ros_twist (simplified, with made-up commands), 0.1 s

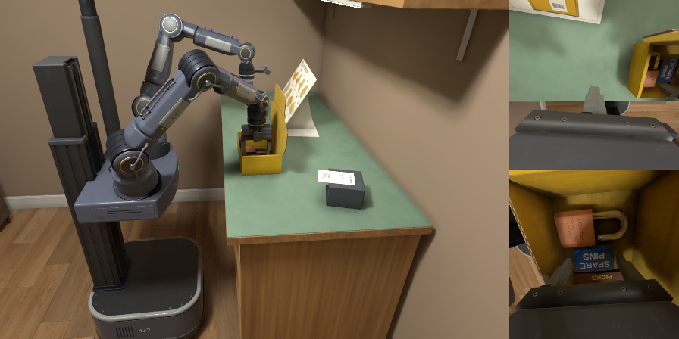R 489 -9 28, 0 0 -100, 100 0 0, 84. L 482 238 146, 2 -5 -100, -9 -100 5, 0. Base. Camera 330 -1160 626, 12 86 -50, 99 -12 2

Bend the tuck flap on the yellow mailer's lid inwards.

right_twist: {linear: {x: 0.001, y: -0.002, z: 0.138}, angular: {x: 0.00, y: 0.00, z: 0.00}}
right_gripper: {position: 0.084}
left_twist: {linear: {x: 0.239, y: -0.006, z: 0.035}, angular: {x: -0.67, y: -0.15, z: -0.93}}
left_gripper: {position: 0.040}
cmd_vel: {linear: {x: 0.000, y: 0.000}, angular: {z: 0.00}}
